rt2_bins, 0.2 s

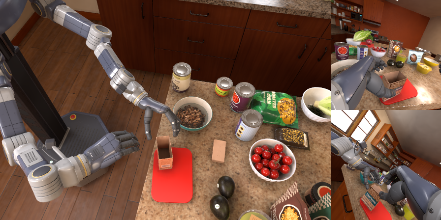R 628 -380 190, 43 48 -76, 51 57 64, 30, tips 16 24 124, 21 69 126, 4 69 125, -12 70 122, -27 72 109. L 714 -282 113, 33 -76 -56, -94 -21 -27, 74, tips 15 -2 124, 21 -91 125, 4 -91 125, -13 -92 122, -27 -91 108. Camera 809 -693 885, -11 55 -83, 98 21 0

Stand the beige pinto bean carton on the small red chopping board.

0 114 116 130 128 128 128 175 128 128 128 128 128 128 128 128 128 128 128 128 128 128 128 119 147 151 128 128 128 59 128 128 128 128 128 128 128 128 128 128 128 128 128 128 128
